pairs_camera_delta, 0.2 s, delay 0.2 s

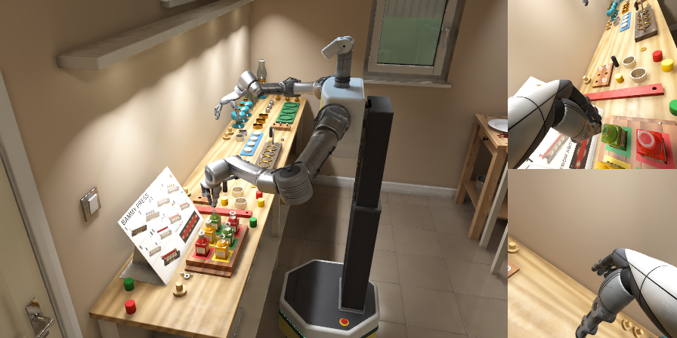R -137 -275 2116, 0 88 48, -98 -10 19, 104, tips 9 -10 133, 25 112 135, 7 113 135, -11 113 131. L -167 139 1639, 0 88 48, 43 43 -79, 3, tips 17 -40 134, 26 -58 136, 7 -61 135, -11 -46 60. Base. Camera 1915, 0 -88 -48

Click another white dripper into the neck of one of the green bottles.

R: position x=+0 y=+0 z=+0 | L: position x=+1 y=+2 z=-3 rotation rx=-0.2 ry=+0.1 rz=-0.2 grip=-3 thumb thumb_x=+0 thumb_y=-14 thumb_z=-5 index index_x=-2 index_y=+8 index_z=-3 middle middle_x=+0 middle_y=+7 middle_z=-3 ring ring_x=+0 ring_y=+0 ring_z=+0 | base forward=+0 left=+0 turn_left=+0.0
